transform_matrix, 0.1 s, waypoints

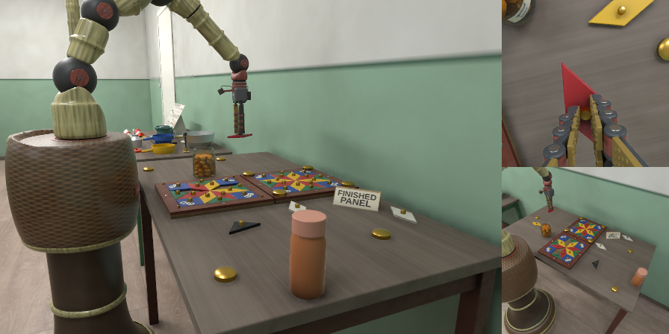R 571 353 171, 0 1 -100, -14 99 1, 12. Base. Camera 524 -1207 371, 6 97 -23, 100 -6 0
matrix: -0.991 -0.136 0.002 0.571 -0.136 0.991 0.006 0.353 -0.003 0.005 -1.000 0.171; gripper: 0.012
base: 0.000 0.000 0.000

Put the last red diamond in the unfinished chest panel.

matrix: -0.992 -0.130 -0.003 0.557 -0.130 0.992 0.000 0.276 0.003 0.000 -1.000 0.171; gripper: 0.001
